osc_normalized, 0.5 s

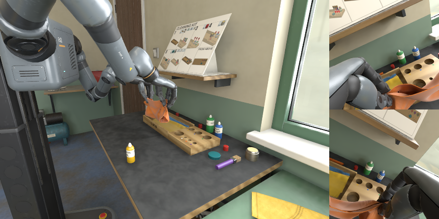R 513 -105 228, 6 18 -98, 98 17 10, 0, tips 14 41 123, 24 50 125, 6 51 126, -13 48 121. L 458 51 208, 21 -18 -96, -90 -41 -12, 0, tips 16 -38 124, 24 -52 125, 6 -52 125, -13 -47 121. Camera 375 -814 417, 18 94 -29, 98 -19 -1

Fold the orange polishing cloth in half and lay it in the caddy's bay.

[0.006, 0.045, -0.066, 0.024, -0.046, 0.273, 1.00, 0.000, 0.000, 0.000, 0.000, 0.000, 0.000, 0.000, 0.000, 0.000, 0.000, 0.000, 0.000, -0.006, 0.098, 0.040, 0.125, 0.013, -0.080, 1.00, 0.000, 0.000, 0.000, 0.000, 0.000, 0.000, 0.000, 0.000, 0.000, 0.000, 0.000, 0.000]
